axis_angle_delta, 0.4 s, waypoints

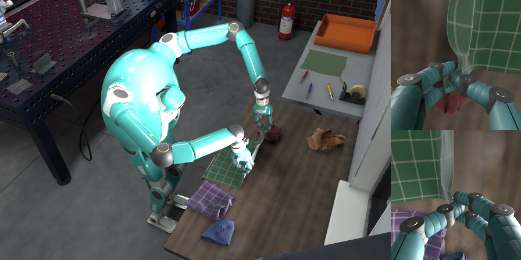R 557 -135 901, 20 8 -98, 98 -1 20, 0, tips 0 2 141, 12 5 146, -12 -1 144. L 561 149 902, 20 -15 -97, -98 -3 -20, 0, tips 0 0 141, 12 -5 146, -12 -1 144. Base. Camera 805 -1054 2078, -33 63 -70, 90 42 -4

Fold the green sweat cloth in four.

right position: -5.0 -0.2 1.0; rotation: 0.00 -1.00 -0.07 7.2; thumb: 0.0 1.4 -0.8; index: 0.0 -1.8 -0.9; middle: 0.0 -1.1 -0.6
left position: -5.1 -0.1 1.0; rotation: 0.00 -0.99 0.13 6.7; thumb: 0.0 -1.4 -0.9; index: 0.0 1.7 -0.9; middle: 0.0 1.2 -0.6
base: 0.0 0.0 0.0
